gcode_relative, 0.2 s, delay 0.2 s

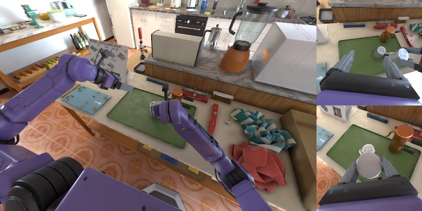R 474 150 186, 58 41 -71, 59 -81 1, 65. L 482 335 281, 64 -30 -71, -42 -91 0, 86. Base. Camera 123 27 631, 62 23 -75, 34 -94 0

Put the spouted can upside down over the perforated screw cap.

T1 G91 G1 X13.9 Y10.7 Z0.6 A0.2 B0.1 C0.0 S54.6
